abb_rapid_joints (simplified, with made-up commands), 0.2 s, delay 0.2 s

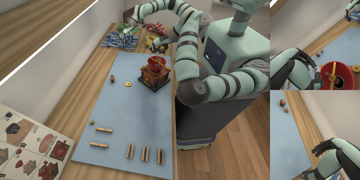R joints 84 89 -68 105 101 -63 44, 569 -321 112, 0 0 -100, 97 25 0, 48, tips 13 9 105, 20 70 106, 5 70 105. L joints 98 39 -46 122 118 -137 140, 433 -5 213, 1 -13 -99, -99 13 -3, 6, tips 14 -26 90, 15 -50 92, 5 -38 53. Torso joints 182. Camera 598 555 594, -6 -65 -76, -100 9 0
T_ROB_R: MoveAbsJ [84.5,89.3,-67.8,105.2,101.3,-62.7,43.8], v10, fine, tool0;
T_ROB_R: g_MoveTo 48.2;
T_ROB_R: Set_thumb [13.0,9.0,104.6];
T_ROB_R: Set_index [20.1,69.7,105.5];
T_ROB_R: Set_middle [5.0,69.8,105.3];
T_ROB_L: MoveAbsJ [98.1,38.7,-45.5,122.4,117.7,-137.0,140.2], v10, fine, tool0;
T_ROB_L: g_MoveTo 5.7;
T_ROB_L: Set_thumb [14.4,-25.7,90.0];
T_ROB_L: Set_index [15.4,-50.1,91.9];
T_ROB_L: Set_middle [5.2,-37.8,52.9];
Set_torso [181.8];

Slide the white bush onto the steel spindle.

T_ROB_R: MoveAbsJ [84.6,89.4,-67.7,105.3,101.4,-62.7,43.8], v10, fine, tool0;
T_ROB_R: g_MoveTo 48.3;
T_ROB_R: Set_thumb [13.0,9.1,104.6];
T_ROB_R: Set_middle [5.0,69.7,105.4];
T_ROB_L: MoveAbsJ [96.4,36.2,-45.9,123.4,115.1,-136.5,139.6], v50, fine, tool0;
T_ROB_L: g_MoveTo 0.0;
T_ROB_L: Set_thumb [14.6,-30.0,87.9];
T_ROB_L: Set_index [15.5,-45.1,89.0];
T_ROB_L: Set_middle [5.2,-37.8,52.8];
